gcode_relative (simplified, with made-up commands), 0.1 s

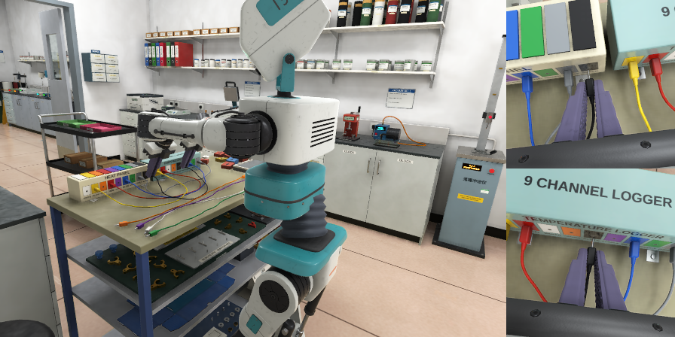R 680 -164 56, 50 0 -87, -1 -100 0, 12. L 681 32 58, 50 0 -86, 1 -100 0, 12. Base. Camera -395 849 471, 53 -80 -28, -82 -56 4

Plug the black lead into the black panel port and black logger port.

T1 G91 G1 X0.0 Y-0.2 Z-1.7 A0.0 B0.0 C0.0 S0.0
T2 G91 G1 X0.3 Y-0.3 Z-1.6 A0.0 B0.0 C0.0 S0.0
